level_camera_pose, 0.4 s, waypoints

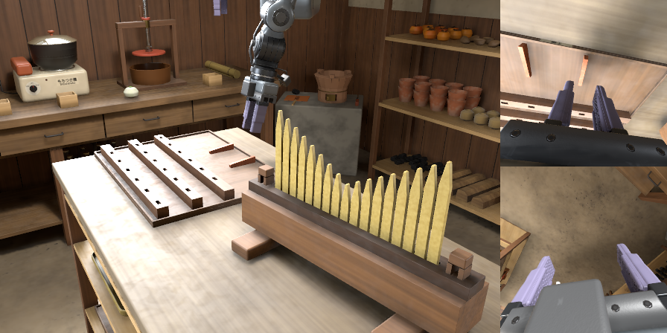R -136 183 2275, 0 100 0, 24 0 97, 94. L 1 383 1186, -22 97 -14, 52 0 -85, 30. Base. Camera 1376, 0 39 92, 100 1 0
R466546819500600500524500597094 L500596547478597486552500415030 B500500500

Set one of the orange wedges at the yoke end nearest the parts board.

L500602547478597486552500415030
